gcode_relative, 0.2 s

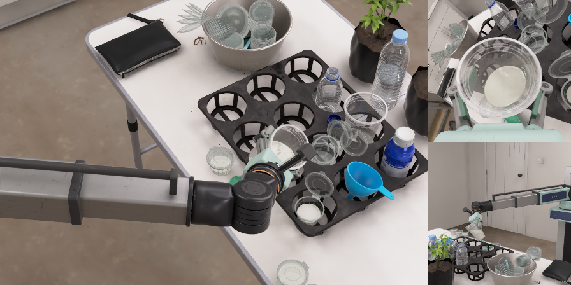R 847 -309 127, 71 57 -40, 28 -76 -59, 72. Camera 303 -958 1173, 33 54 -77, 85 -53 -1

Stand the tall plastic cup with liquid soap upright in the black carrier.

G91 G1 X4.6 Y22.1 Z3.1 A-7.4 B-2.7 C0.3 S69.0
